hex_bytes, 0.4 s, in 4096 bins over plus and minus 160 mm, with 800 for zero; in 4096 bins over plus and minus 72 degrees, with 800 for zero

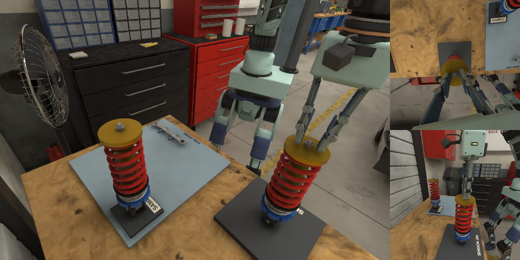R 245 230 309, 0 100 0, -82 0 57, 29. Base. Camera 552, 3 59 81, 100 -5 0

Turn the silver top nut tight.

80080080080080087DE89800800800
